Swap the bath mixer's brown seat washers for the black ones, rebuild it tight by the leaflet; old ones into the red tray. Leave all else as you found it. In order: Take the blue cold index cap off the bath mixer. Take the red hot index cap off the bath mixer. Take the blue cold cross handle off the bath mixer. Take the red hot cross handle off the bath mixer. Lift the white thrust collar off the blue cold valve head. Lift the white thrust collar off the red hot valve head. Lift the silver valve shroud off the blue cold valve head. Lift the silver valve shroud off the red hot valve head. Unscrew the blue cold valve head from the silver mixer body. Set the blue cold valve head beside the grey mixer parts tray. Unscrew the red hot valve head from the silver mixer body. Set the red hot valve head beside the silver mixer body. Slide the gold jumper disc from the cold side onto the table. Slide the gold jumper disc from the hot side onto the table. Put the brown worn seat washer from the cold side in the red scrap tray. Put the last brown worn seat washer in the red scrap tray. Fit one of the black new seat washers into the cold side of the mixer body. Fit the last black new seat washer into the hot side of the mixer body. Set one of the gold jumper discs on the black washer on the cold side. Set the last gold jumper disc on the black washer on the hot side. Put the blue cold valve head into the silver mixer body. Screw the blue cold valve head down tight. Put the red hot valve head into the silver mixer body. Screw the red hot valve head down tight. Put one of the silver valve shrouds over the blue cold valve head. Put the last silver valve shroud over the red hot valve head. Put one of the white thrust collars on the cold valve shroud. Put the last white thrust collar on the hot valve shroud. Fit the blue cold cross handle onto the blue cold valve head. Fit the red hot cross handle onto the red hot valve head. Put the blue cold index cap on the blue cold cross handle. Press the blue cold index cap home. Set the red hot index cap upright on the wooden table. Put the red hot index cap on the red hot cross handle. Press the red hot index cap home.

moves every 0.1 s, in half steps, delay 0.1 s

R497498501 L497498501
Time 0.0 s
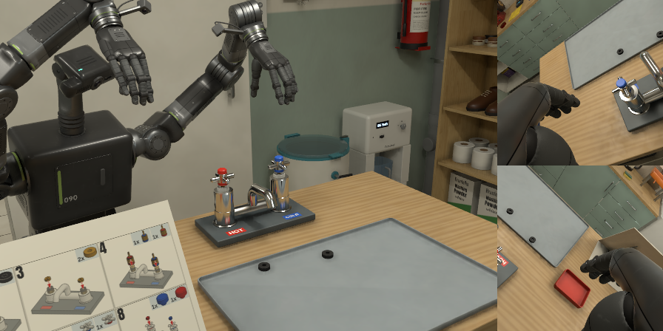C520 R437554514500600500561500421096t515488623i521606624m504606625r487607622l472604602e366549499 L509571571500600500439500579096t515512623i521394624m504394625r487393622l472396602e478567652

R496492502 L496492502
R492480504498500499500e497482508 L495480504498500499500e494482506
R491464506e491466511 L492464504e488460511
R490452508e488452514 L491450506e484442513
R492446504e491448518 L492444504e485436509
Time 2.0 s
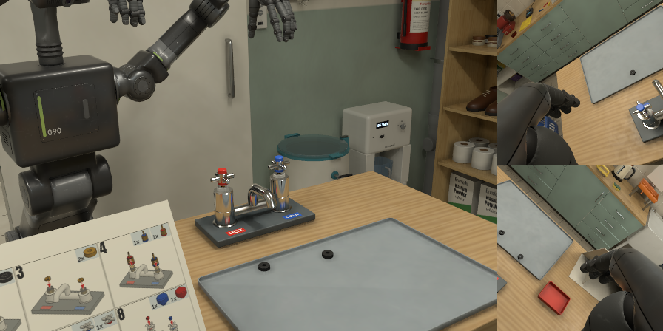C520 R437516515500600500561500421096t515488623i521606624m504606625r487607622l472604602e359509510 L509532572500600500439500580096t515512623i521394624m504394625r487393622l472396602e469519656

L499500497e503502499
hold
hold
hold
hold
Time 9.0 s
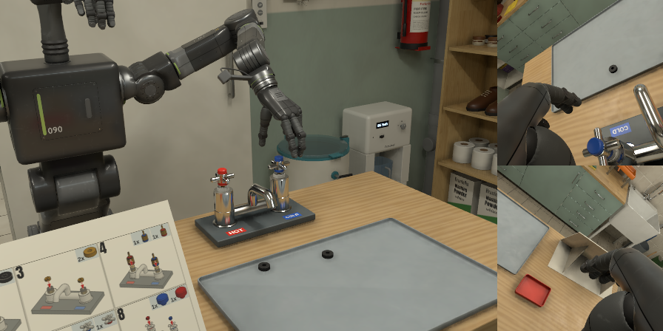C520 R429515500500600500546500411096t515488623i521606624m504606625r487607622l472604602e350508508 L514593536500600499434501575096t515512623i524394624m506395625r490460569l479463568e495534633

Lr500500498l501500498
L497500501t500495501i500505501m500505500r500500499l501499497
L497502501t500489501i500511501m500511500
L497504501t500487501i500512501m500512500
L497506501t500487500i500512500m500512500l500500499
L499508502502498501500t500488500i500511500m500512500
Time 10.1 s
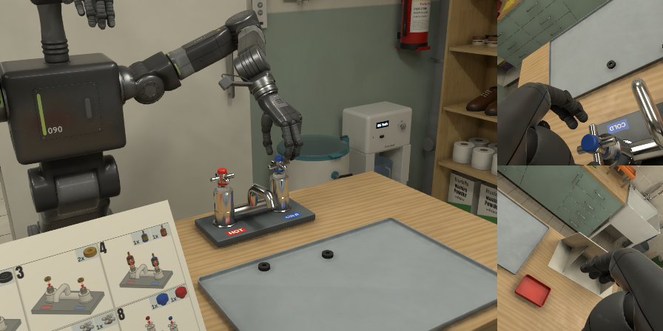C520 R429515500500600500546500411096t515488623i521606624m504606625r487607622l472604602e350508508 L514598536500600500433500574044t515482624i524423626m506423626r490460566l479461560e495535632

L497508501t501491498i500506499m500505498r500500498l500500498
L497506501t500498500i500503500m500502500r500500501l500499500
Lt500497500i500505500m500504500r500500501l500500501
Lt499499501i500504500m500504501r500500501l500500501
Lt500497500i500505500m500505500
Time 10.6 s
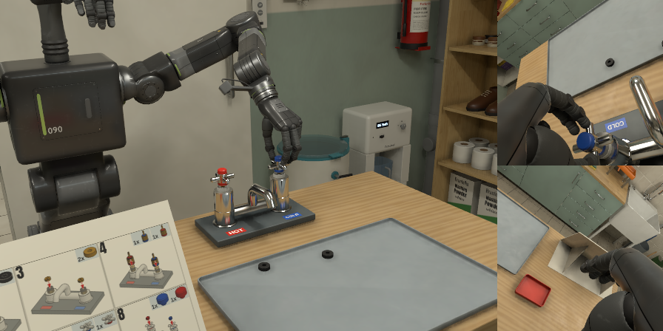C520 R429515500500600500546500411096t515488623i521606624m504606625r487607622l472604602e350508508 L514600536500600500433500574029t515475624i524431626m506431625r490460566l479461560e496536632

Lt500496500i500506500m500505500
Lt500496500i500506500m500505500
L497500501t500496500i500507499m500505500
Lt500496500i500507499m500505500
Lt500501500i500506500m500505500
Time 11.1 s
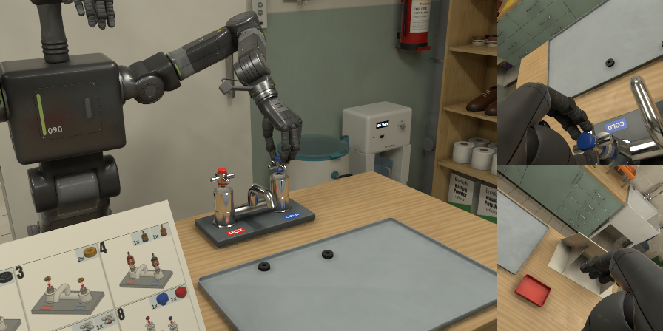C520 R429515500500600500546500411096t515488623i521606624m504606625r487607622l472604602e350508508 L514600536500600500433500574017t515471624i524438626m506439625r490460566l478461560e496536632

Lt500493498i499504499m500503498r500500499l501500499
Lt501483495i498507497m500506496r500500497l501500497
L496498502t502475491i497511495m500509495
L497494501r500500497l501500497
L497490501i498513495m499512495r500500497
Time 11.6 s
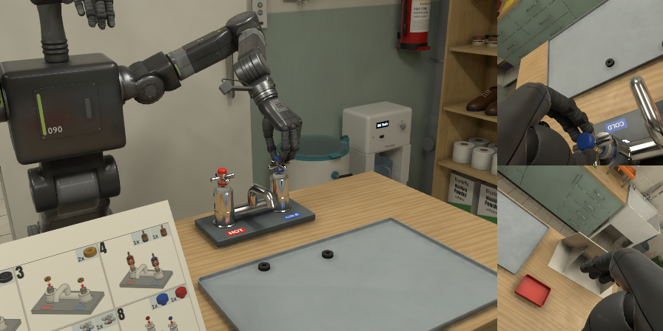C520 R429515500500600500546500411096t515488623i521606624m504606625r487607622l472604602e350508508 L514600536500600500433500574013t515468624i524440625m506440625r490460564l479461557e496536632

L497488501r500500497l500500498
L497482501r500500497l500500498
L497478501
L498480499t503478492m500510495r500499497l500499498
L498488499
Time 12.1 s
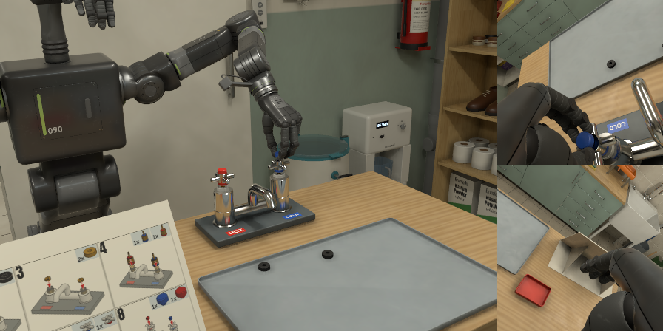C520 R429515500500600500546500411096t515488623i521606624m504606625r487607622l472604602e350508508 L514597536500600500433500574011t515467624i525440625m505442625r490460560l479461554e495535632

hold
Lr499499499l500499498
hold
L499498502500498500500t503480493i497512496m500509496r500499499l500499499
L507502507500496500500t503483495i497510497m500508497r500499499
L522506514501494498500t503485495m500507497r500499499
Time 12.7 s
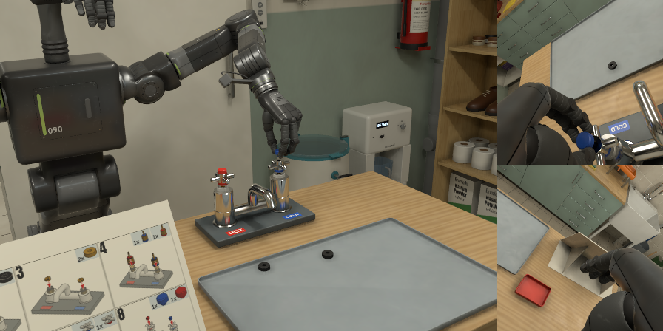C520 R429515500500600500546500411096t515488623i521606624m504606625r487607622l472604602e350508508 L514596536500600500433500574012t515468624i525440625m505442625r490459557l478459551e495534632

L545514527501490498500t502486496i498510497m500506497r500499499
L563522539500484500500t502487496i499509497m500505498
L571536544500482500500t501488497
L570548543498482499500m500504498
L555570533499486497500t501488497i498508497
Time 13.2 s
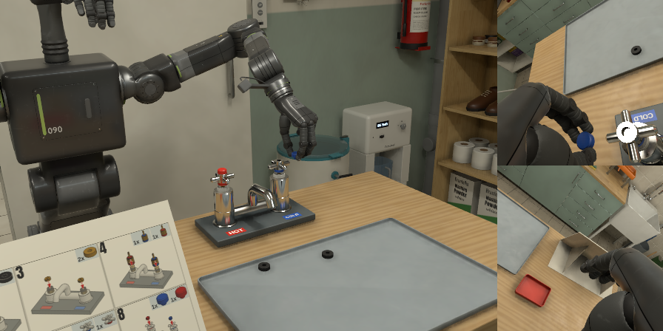C520 R429515500500600500546500411096t515488623i521606624m504606625r487607622l472604602e350508508 L527601544500600500425499567013t515468624i524440626m506442625r490457556l478458551e496542638

L533586519501490498500
L513598509t502489497i498507498
L502598504
L499584502
L497564501
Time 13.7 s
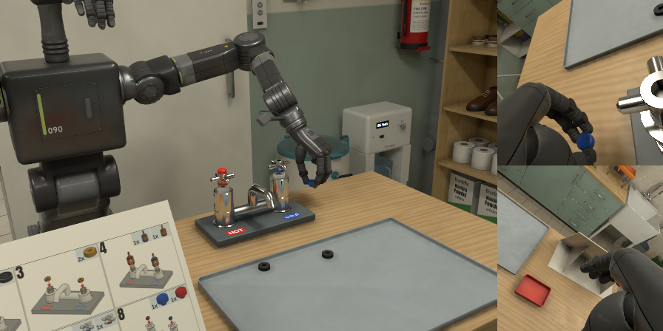C520 R429515500500600500546500411096t515488623i521606624m504606625r487607622l472604602e350508508 L535624549500600501421499561013t515469624i524440626m506442625r490457556l478458551e499551637

L497540501
L497522501t501491498i499506498m500502499
L498508499t500497499i500502499m500501499
L498500499t500501500i500499500m500499500
Lt500501500i500498500m500499500
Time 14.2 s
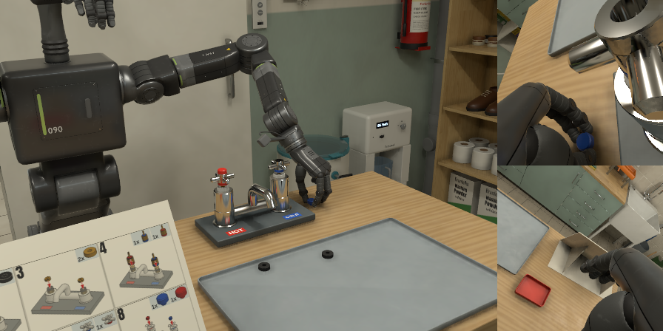C520 R429515500500600500546500411096t515488623i521606624m504606625r487607622l472604602e350508508 L535634549500600501421500561014t515469624i524440626m505441625r490457556l478458551e500552634

L499500502500498500500t500502500i500498500m500498500
Lt500502500i500497500m500497500
Lt500506500i500493500m500493500r500501501l500501501
Lt500508500i499490500m500492501r500503503l500501504
Lt500504500i499494500m501497500r500502506l500501503
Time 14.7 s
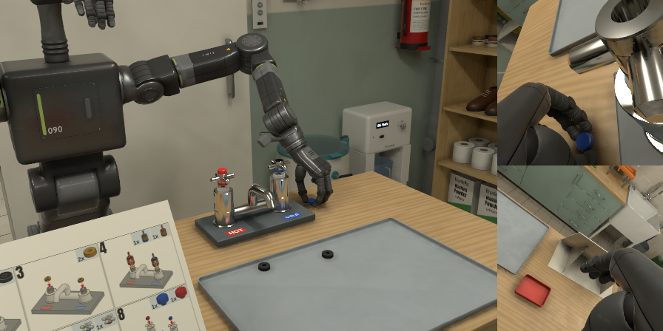C520 R429515500500600500546500411096t515488623i521606624m504606625r487607622l472604602e350508508 L535634549500600500420500560021t515472624i524436625m505437625r490458556l478459551e500552634

Lt500507500i500493500m501496500l501502503
Lt500508500i500491500m500494500r500500503l501501504
Lt500509500i500491500r500500502
Lm500497500r500500502l500499503
L498490499t501500500r500500502l500500502
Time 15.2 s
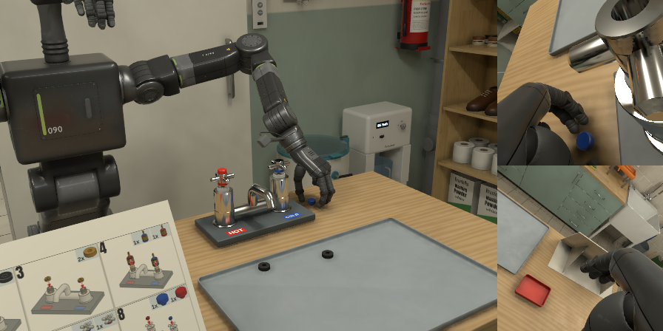C520 R429515500500600500546500411096t515488623i521606624m504606625r487607622l472604602e350508508 L535634549500600500420500560042t515483624i523424625m506428625r490460563l479461557e500552634

L498476499t500497500r500500503
L497462498t501487499i500505500m500504499r500500501l501500500
L496456499t501478496i500510499m500509498r500499498l501500497
L497440501t500499500i501504500m500499500r500500501l500500501
L498414499m500495501l500500501
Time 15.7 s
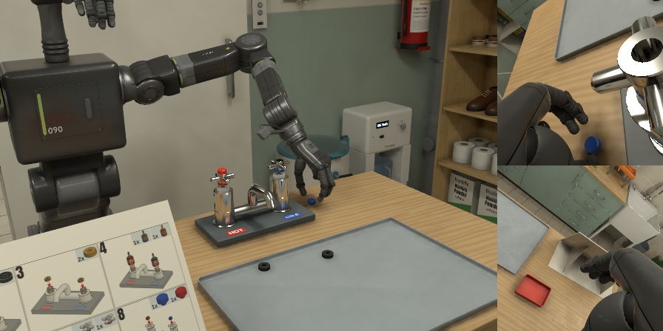C520 R429515500500600500546500411096t515488623i521606624m504606625r487607622l472604602e350508508 L535628549500600500420500560029t516473623i523427625m506431624r490460565l479461558e499552636

L495396497500502500500i500498501
L487390494500504500500t499503501m500499501
L468400484500508500500i500501500
L445422471500514500500t500491499i500504499m500504499r500500499
L422450458500520500500t500497500i500503500m500503500r499500500
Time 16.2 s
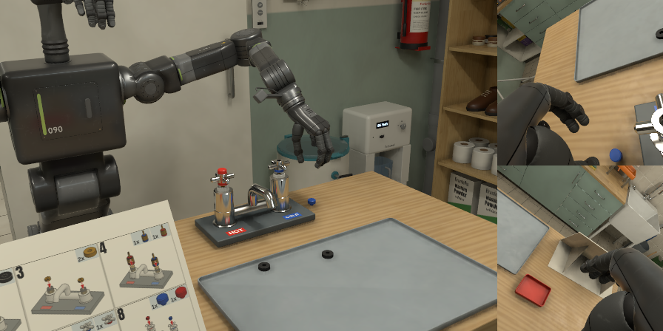C520 R429515500500600500546500411096t515488623i521606624m504606625r487607622l472604602e350508508 L533604547500600500422500562037t515479625i524427625m506427625r490460566l479461559e497546640

L405472447500524500500t501493499i500503500m500503499r500500499
L394484443500528500500t501486496i499507499m500507498r500500497l500500498
L394488443500528500500t500499500i500501500m500501500r500499500l500501500
L396486444500528500500t499507501m500498501r500500501l500500501
L394486443499528502500
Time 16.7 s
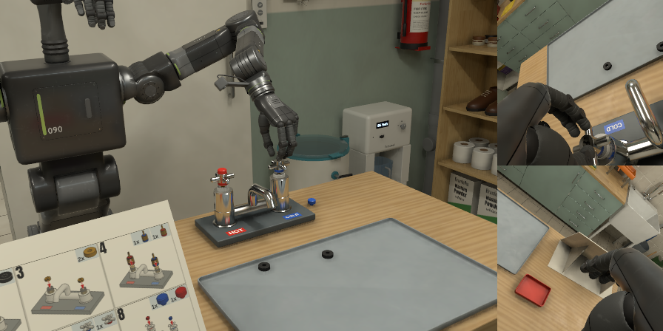C520 R429515500500600500546500411096t515488623i521606624m504606625r487607622l472604602e350508508 L510597534501600500437500578017t516466622i523434625m506434624r490460564l479461558e495533631

L397486445499528502500t500505501
L403488448499526502500
L419490456499522502500
L443492470499514502500
L468494484500508500500
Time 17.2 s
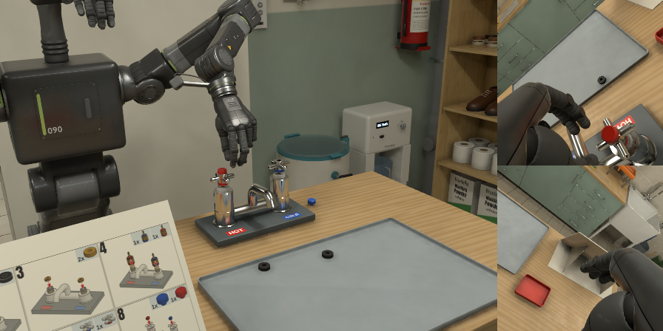C520 R429515500500600500546500411096t515488623i521606624m504606625r487607622l472604602e350508508 L485594520501600501456500590030t515476624i524431625m506431625r490460566l479461560e491522615

L487496494
hold
hold
hold
Le507510504
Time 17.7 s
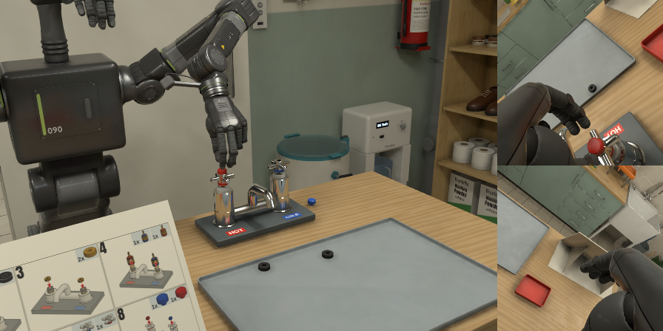C520 R429515500500600500546500411096t515488623i521606624m504606625r487607622l472604602e350508509 L481594518500600501460500592030t515476624i524431625m506431625r490460566l479461560e490520612

L496498499e520530506
Le531550508
Le533560508
L499498502e530560505
Le527556503
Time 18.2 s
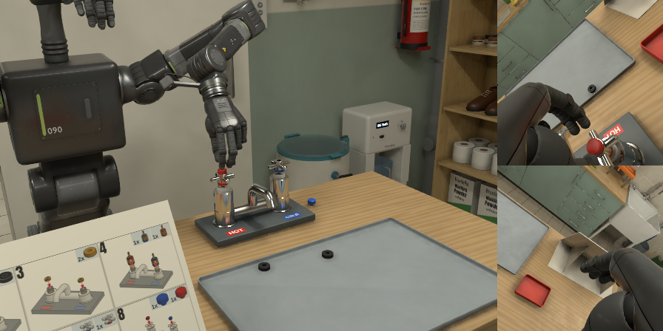C520 R429515500500600500546500411096t515488623i521606624m504606625r487607622l472604602e350508509 L481594518500600501460500592030t515476624i524431625m506431625r490460566l479461560e495529613

Le522550503
Le519550500
Le517550499
Le516550498
Le513544499
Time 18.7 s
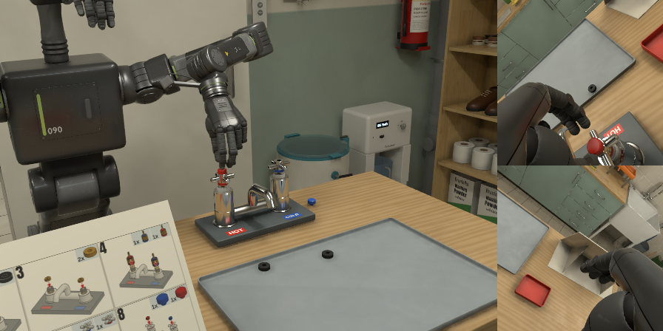C520 R429515500500600500546500411096t515488623i521606624m504606625r487607622l472604602e350508508 L481594518500600501460500591030t515476624i524431625m506431625r490460566l479461560e501542613

Le511542498
Le509540497
Le508538496
hold
hold
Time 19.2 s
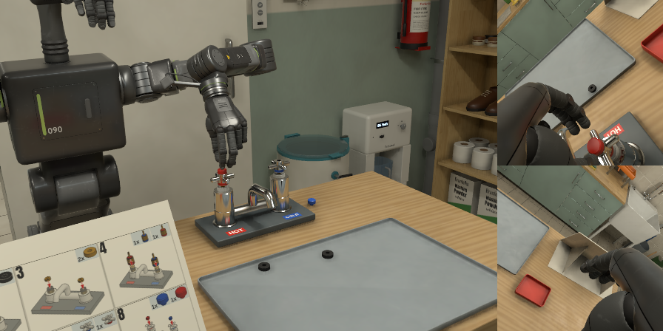C520 R429516500500600500546500411096t515488623i521606624m504606625r487607622l472604602e350508508 L481594518500600501460500591030t515476624i524431625m506431625r490460566l479461560e504553612

L497496501
hold
hold
L497504501499502502500
L496510502
L496518502e499492509
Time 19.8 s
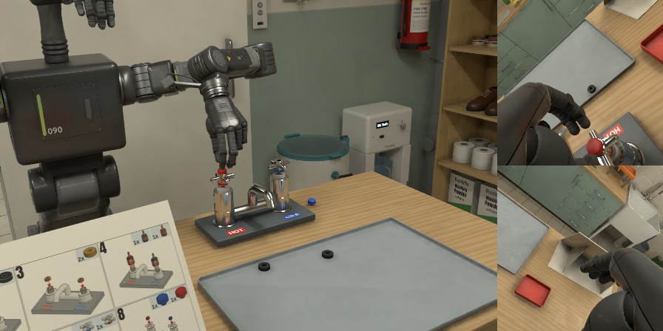C520 R429515500500600500546500411096t515488623i521606624m504606625r487607622l472604602e350508509 L481594518500600500460500592030t515476624i524431625m506431625r490460566l479461560e504554612

L496524502e498490506
L496520502e498490506
L496514502t500496500i500502500m500502500e499496504
L497506501498500499500t500494500i500504500m500504500e499496504
Li500504500m500505500e497490501
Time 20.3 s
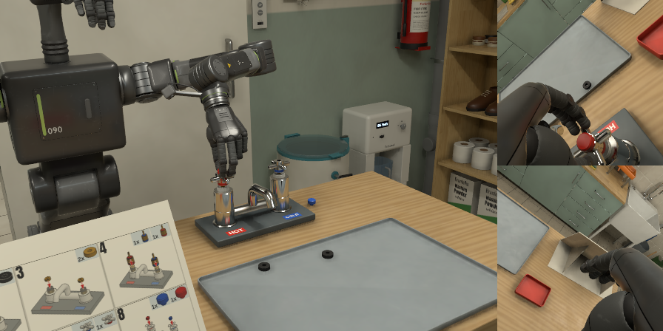C520 R429515500500600500546500411096t515488623i521606624m504606625r487607622l472604602e350508508 L481600518500600500460500592027t515474624i524432625m506432625r490460566l479461560e503552613

Lt500495500i500504500m500505500
Lt500495500i500504500m500505500
Lt500500499i500505500m500505500
Lt500501499i500505500m500505500
Lt500497499i500501500m500500499
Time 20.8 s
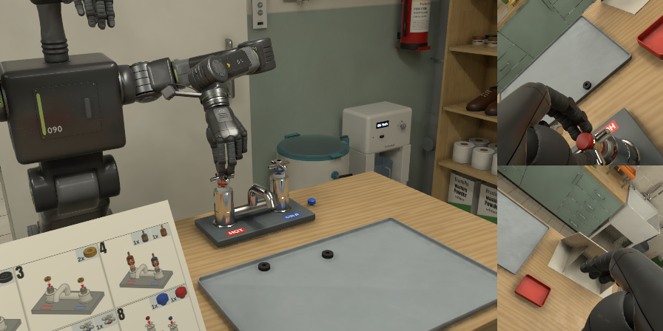C520 R429515500500600500546500411096t515488623i521606624m504606625r487607622l472604602e350508508 L481600518500600500460500592017t515471624i524439626m506439625r490460566l479461560e503551613

L497498501t501487497i499503498m500502498r500500499l500500499
L496494502t502478494i499506497m500506497r500500497l500500497
L497490501t503474491i498510496m499510496l501500497
L498486499i498511496m499511495r500500497e496484499
L498486499t502478492r500500497l501499498e496482502
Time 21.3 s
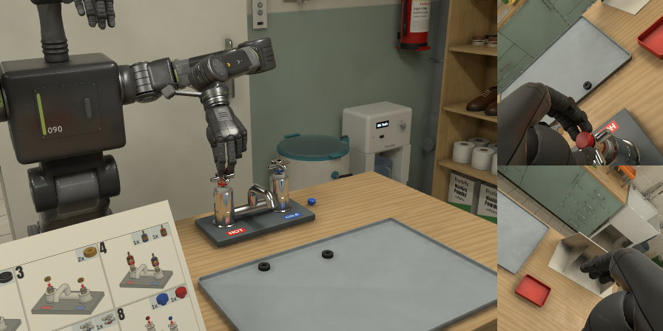C520 R429515500500600500546500411096t515488623i521606624m504606625r487607622l472604602e350508508 L481599518500600500460500592012t515467624i524439625m506440625r490460563l479461557e503551613

L498482499l501500498e496484502
L497480501r500500497l500500498e496486502
L497486501l500500498
L497492501r500499497l500500498
hold
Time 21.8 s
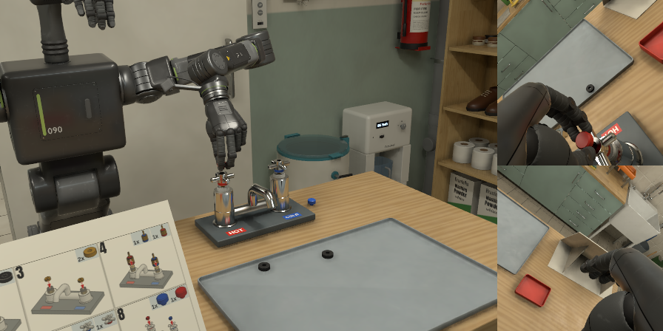C520 R429515500500600500546500411096t515488623i521606624m504606625r487607622l472604602e350508508 L481596518500600500460500592012t515467624i524439625m506440624r490460559l479460554e502547614

Ll500499498
hold
L499494497t501482493i498510497m500508496r499499499
L504488493t501484495i499509498m500507497l500499499
L517492478500498500500t501486496i499508498r500499499e494478487
L532508459t500487496i499507497m500506497r500498499e491470473
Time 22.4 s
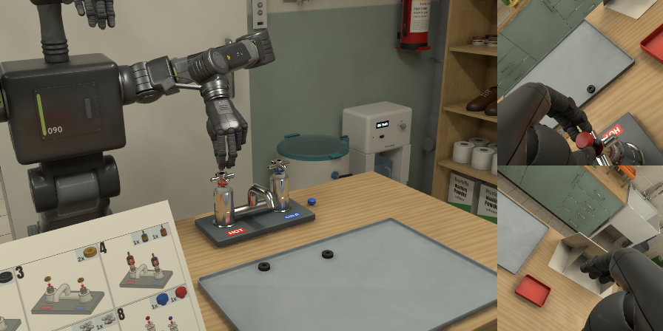C520 R429515500500600500546500411096t515488623i521606624m504606625r487607622l472604602e350508508 L482595517500600500460500592013t515467624i524439625m506440624r490459557l478459551e502546613

L544524440500498500500t500488497i498506498m500506498e488464456
L555538431500498500500e487472444
L562544424t501488496m500505498e484478432
L563548422498498499500t501489497i499506498e486494426
L562546424498496499500e488512423
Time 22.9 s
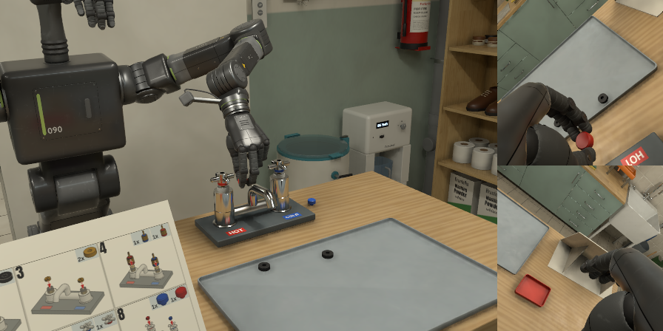C520 R429516500500600500546500411096t515488623i521606624m504606625r487607622l472604602e350508508 L494602502499600500459499591013t515468624i523439625m506440625r490457556l478458551e499538601

R496498502 L562548424e488526423
L562548424e487540417
L560548422499498497500e482546419
L557552427498496499500e468532407
L537542450e464508424
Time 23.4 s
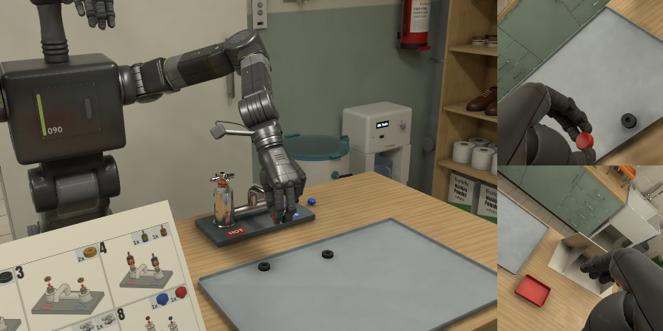C520 R429516500500600500546500411096t515488623i521606624m504606625r487607622l472604602e350508508 L511614482499600501457499590013t515468624i523439625m506440625r490457556l478458551e496545580

L517516478
hold
hold
Lt500490497i499505498
hold
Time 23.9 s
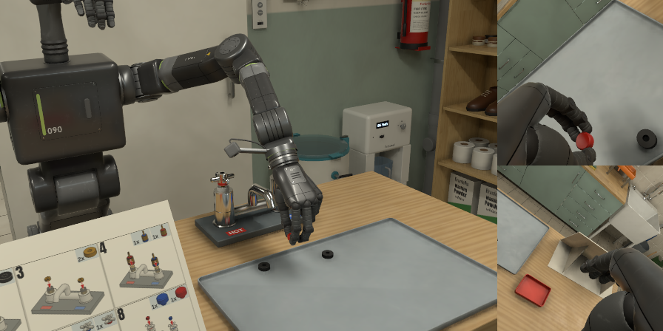C520 R429515500500600500546500411096t515488623i521606624m504606625r487607622l472604602e350507509 L517620476499600500456500590013t515468624i523439625m506440625r490457556l478458551e491546571

hold
hold
Lt500495498i500503499m500502499
Lt501500500i500500501m500501500
Lt500501500i500499500m500499500
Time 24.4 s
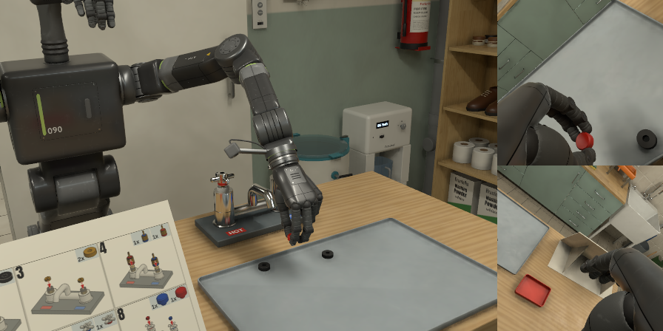C520 R429516499500600500546500411096t515488623i521606624m504606625r487607622l472604602e350508508 L517620476500600500456500590014t515468624i523439625m506440625r490457556l478458551e491546571

Lt500501500i500498500m500498500
Lt500502500i500498500m500497500
Lt500502500i500497500m500497500
Lt500506500i500494500m500494500r500502504l500501503
Lt500505500i500496500r500501503
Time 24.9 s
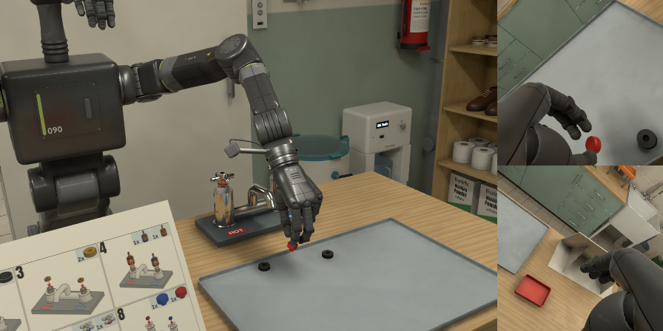C520 R429516500500600500546500411096t515488623i521606624m504606625r487607622l472604602e350508508 L517620476500600500456500590020t515471624i524436625m506437625r490457556l478458551e491546571

Lt500503500i500497500m500496500r500502507l501502506
hold
L497488501r500500504l500500503
L497474501r500500502l500500502
L497448501r500500502l500500502
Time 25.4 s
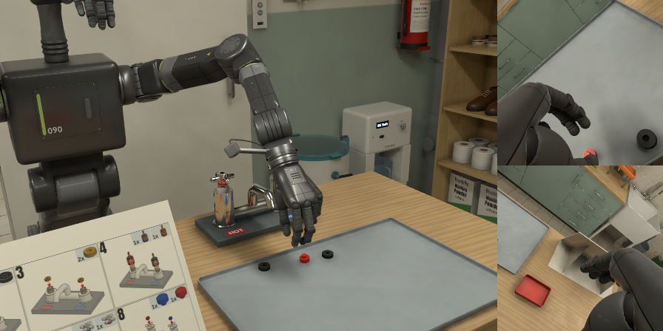C520 R429516500500600500546500411096t515488623i521606624m504606625r487607622l472604602e350508508 L517620476500600500456500590030t515476624i524431625m506431625r490459564l479461557e491546571

L496422502
L493402507
L485396519
L474400536
L460408553
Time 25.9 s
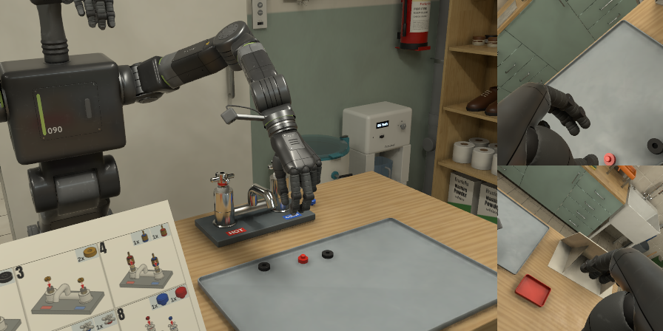C520 R429516500500600500546500411096t515488623i521606624m504606625r487607622l472604602e350508508 L516601477500600500456500590030t515476624i524431625m506431625r490459566l478461559e491537575

L451416568
L447422573
L449424574
L449424574
L450426573
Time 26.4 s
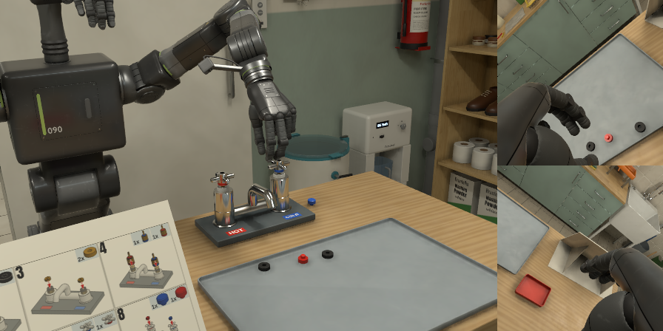C520 R429515500500600500546500411096t515488623i521606624m504606625r487607622l472604602e350508508 L504579493500600499456501590030t515476624i524431625m506431625r490459566l478461559e490523594

L451430568
L458442556
L469458540
L483476522
L492488509
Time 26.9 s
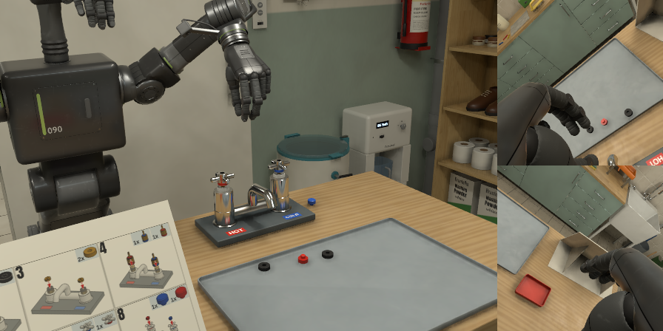C520 R429515500500600500546500411096t515488623i521606624m504606625r487607622l472604602e350508508 L494564509500600499456501590030t515476624i524431625m506431625r490459566l478461559e489518609

hold
hold
hold
hold
L498496503
L503492507
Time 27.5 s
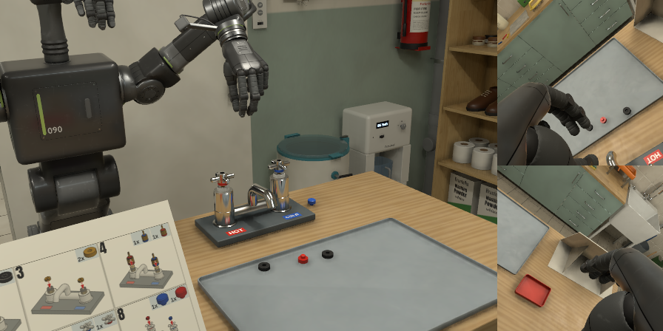C520 R429516500500600500546500411096t515488623i521606624m504606625r487607622l472604602e350508508 L493563510500600500456500590030t515476624i524431625m506431625r490459566l478461559e488517610

L511488512498498499500
L517484518497494498500e499498523
L524480525495492497500e497498529
L529476533494492498500e498500537
L534474539494492498500e499504542
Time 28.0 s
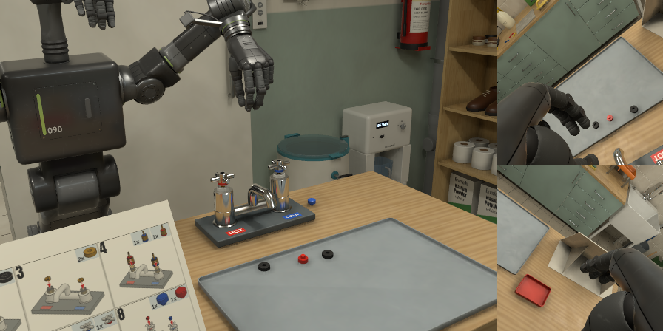C520 R429516500500600500546500411096t515488623i521606624m504606625r487607622l472604602e350508508 L497560513501600498453502588030t515476624i524431625m506431625r490459566l478461559e488517615

L538472544493490500500e500506548
L540472548491488499500e499510552
L541472553491488499500e500514555
L543474559490488501500e499520559
L543476562489488502500e498524561
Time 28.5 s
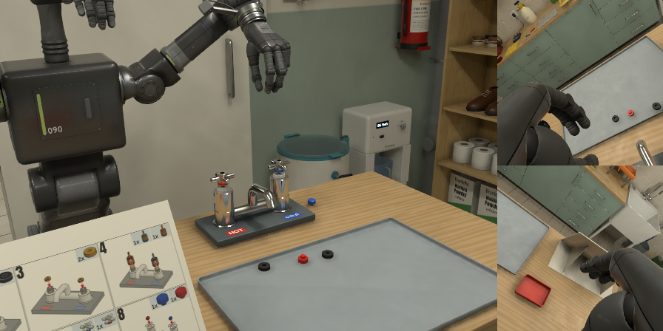C520 R429516500500600500546500411096t515488623i521606624m504606625r487607622l472604602e350508508 L508554525502600491445509583030t515476624i524431625m506431625r490459566l478461559e488519627

L540482562488490504500e499530559
L536486562490490505500e500536558
L533490560488492507500e503544554
L529496555486492507500e504550553
L523502549485494509500e505556547
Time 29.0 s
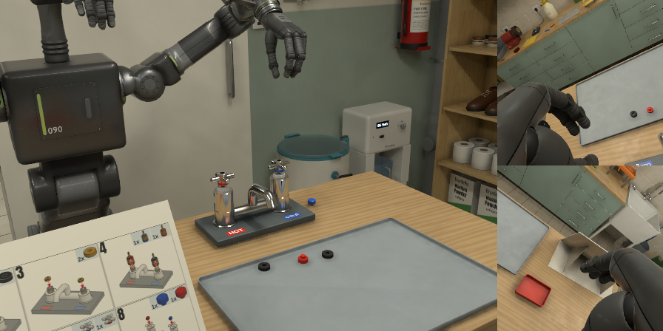C520 R429515500500600500546500411096t515488623i521606624m504606625r487607622l472604602e350508508 L518550540499598480437515576030t515476624i524431625m506431625r490459566l478461559e488528643

L515508539486498510500e508560539
L509512530486502510500e510562528
L504516519486504510500
L505530510490504512500
L509546501497502515500e525578490
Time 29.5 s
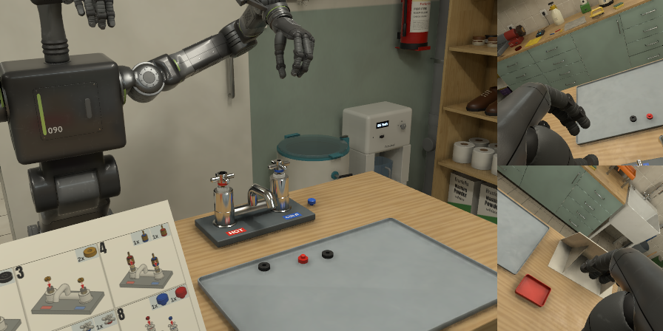C520 R429515500500600500546500411096t515488623i521606624m504606625r487607622l472604602e350508508 L522552550491594466435520573030t515476624i524431625m506431625r490459566l478461559e490544652

L507560490503500517500e531580470
L499564473506504516500e535578458
L487558458508506513500e532574444
L475546448511510509500e533560431
L466536439513512506500e528544425
